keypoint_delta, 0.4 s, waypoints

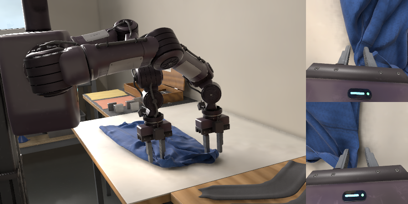R 179 461 1176, 0 100 0, 92 0 38, 40. L -23 461 1145, 0 100 0, 92 0 38, 33. Base. Camera 1307, -2 22 97, 100 8 0

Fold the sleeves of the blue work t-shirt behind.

R500500500505500502497500499 L500500499495501499504501502 B500500500
